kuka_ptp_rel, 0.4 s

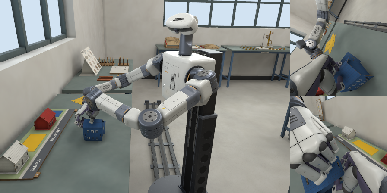R joints 45 45 -53 93 82 -47 20, 578 -122 61, -19 55 -81, 94 35 1, 28, tips 14 17 107, 16 77 108, 6 43 74, -10 40 66, -21 39 60. L joints 68 15 -71 81 90 -62 -65, 553 -94 105, 30 -18 -94, 42 91 -4, 7, tips 18 -30 108, 18 -62 108, 6 -43 74, -10 -40 66, -21 -39 60. Torso joints 690. Base. Camera 721 1020 673, -37 -86 -36, -92 39 2

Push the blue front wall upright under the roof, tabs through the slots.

R: PTP_REL {A1 -0.06, A2 0.52, A3 0.37, A4 0.37, A5 0.71, A6 -0.27, A7 -0.15}
R: GRIP(27.4)
R: SET_thumb({thumb_x 1.8, thumb_y -0.6, thumb_z -0.7})
L: PTP_REL {A1 -0.02, A2 0.03, A3 0.02, A4 -0.01, A5 0.03, A6 0.00, A7 -0.06}
L: GRIP(0.0)
L: SET_thumb({thumb_x -1.4, thumb_y -3.3, thumb_z -2.7})
